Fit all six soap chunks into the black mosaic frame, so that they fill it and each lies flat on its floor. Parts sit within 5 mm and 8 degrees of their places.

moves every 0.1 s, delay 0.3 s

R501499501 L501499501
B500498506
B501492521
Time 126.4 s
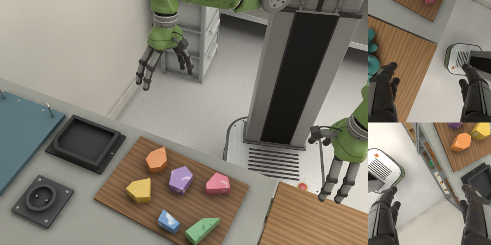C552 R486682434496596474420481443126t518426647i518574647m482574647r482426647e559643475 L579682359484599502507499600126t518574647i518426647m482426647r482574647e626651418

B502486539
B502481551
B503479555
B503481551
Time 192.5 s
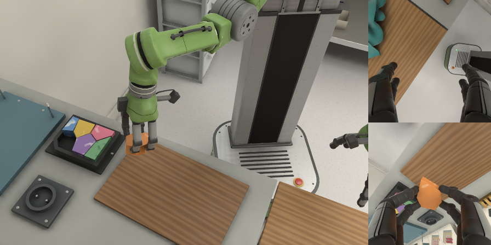C552 R468685383481596480530487406037t518473646i518526646m482526646r482474646e531645448 L595682356484599499485499599126t518574647i518426647m482426647r482574647e628650424

R458499512488541494500e481498492
R457500512489541492500e475495488
R456502511493542488500e464488482
R457505511497542484500
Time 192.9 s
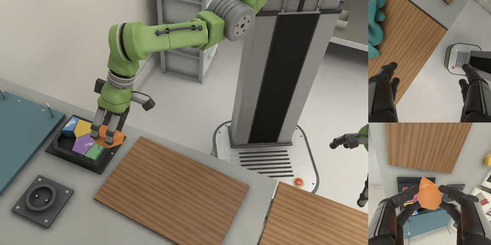C552 R449685388469592476470466411037t518473646i518526646m482526646r482474646e529646450 L595682356484599499485499599126t518574647i518426647m482426647r482574647e628650424

R458509510501539482500
R462511509503536481500
R471511507505528483500
R480510505506520485500
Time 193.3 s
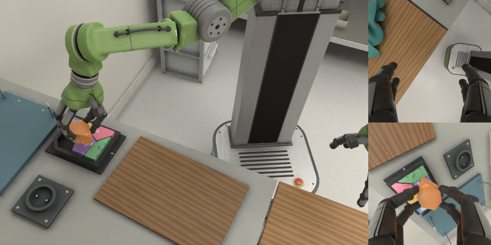C552 R430688393476596486418472450037t518473646i518526646m482526646r482474646e514641443 L595682356484599499485499599126t518574647i518426647m482426647r482574647e628651424

R491507504505511490500
R499503502503504496500
R502502502
R502500501
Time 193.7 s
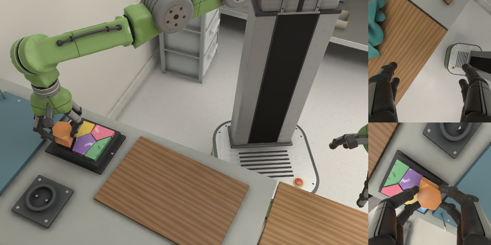C552 R419693396498600499401498483037t518473646i518526646m482526646r482474646e490626434 L594682356484599499485499599126t518574647i518426647m482426647r482574647e628651424

hold
hold
hold
hold
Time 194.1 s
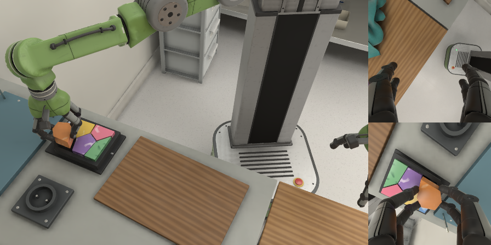C552 R419695396500600501401500485037t518473646i518526646m482526646r482474646e487623432 L595682356484599499485499599126t518574647i518426647m482426647r482574647e628651424

hold
hold
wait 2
R501501501500499499500
R501502501500498499500
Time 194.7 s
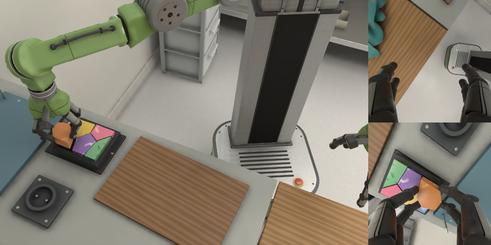C552 R419695396500600500401500485037t518473646i518526646m482526646r482474646e487623432 L595682356484599499485499599126t518574647i518426647m482426647r482574647e628651424

R501504501
R502504501500500500500
R503504502
R504504503
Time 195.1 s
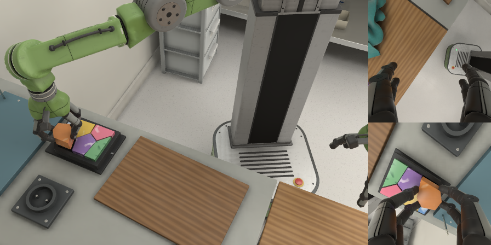C552 R419696396501600501401501483037t518473646i518526646m482526646r482474646e486623432 L595682356484599499485499599126t518574647i518426647m482426647r482574647e628651424

R503504503
R502504502
R501503502
R501502501
